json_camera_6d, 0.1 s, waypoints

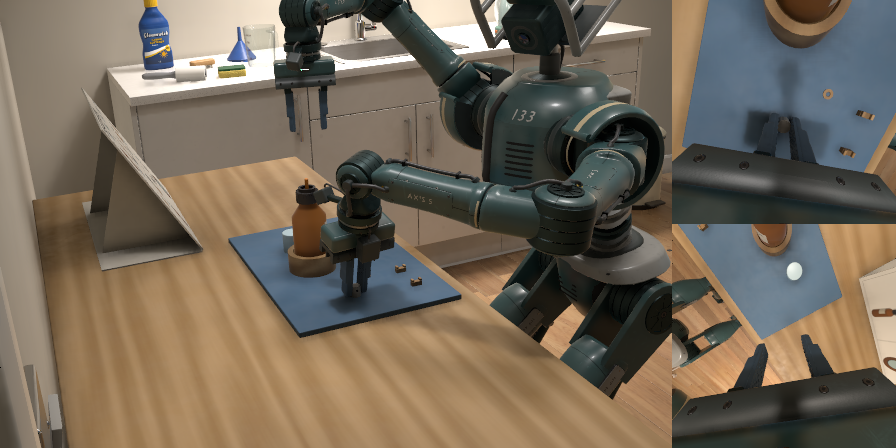R -53 -190 1561, 6 93 36, -99 8 -6, 48. L 30 101 1351, -4 84 54, 89 -22 41, 17. Base. Camera 613, -6 -93 -36
{"right": {"position": [-0.053, -0.190, 1.561], "rotation": [0.086, 0.354, -0.931, -0.995, 0.084, -0.059], "gripper": 0.048}, "left": {"position": [0.030, 0.101, 1.351], "rotation": [-0.464, -0.496, 0.734, 0.885, -0.224, 0.408], "gripper": 0.017}, "base": [0.000, 0.000, 0.000]}

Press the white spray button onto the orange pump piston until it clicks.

{"right": {"position": [-0.053, -0.190, 1.561], "rotation": [0.086, 0.356, -0.931, -0.994, 0.087, -0.059], "gripper": 0.048}, "left": {"position": [0.016, 0.034, 1.339], "rotation": [-0.761, -0.387, 0.521, 0.641, -0.325, 0.695], "gripper": 0.009}, "base": [0.000, 0.000, 0.001]}
